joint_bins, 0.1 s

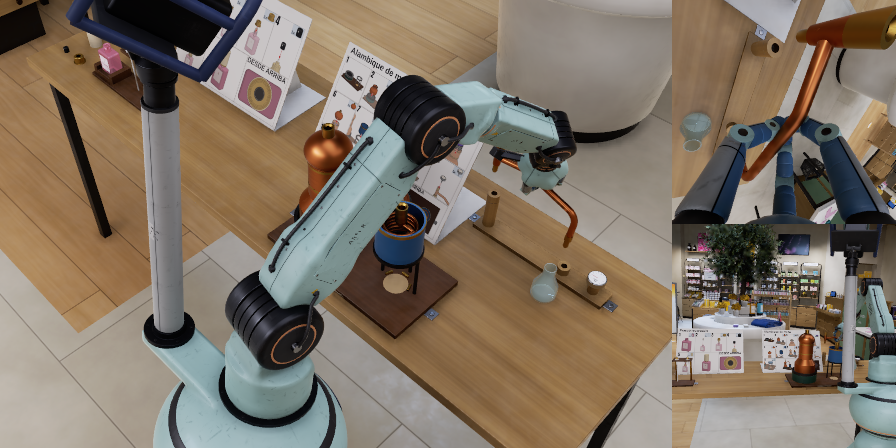R joints 11 30 87 35 35 -33, 633 -50 202, 43 22 -87, 90 -11 42, 0, tips 0 -6 147, 6 3 146, -4 4 147. Torso joints 245. Base. Camera -460 -576 1307, 48 49 -73, 71 -70 0

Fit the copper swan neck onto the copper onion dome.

124 116 140 126 128 132 40 128 128 128 128 128 128 128 128 128 128 128 128 128
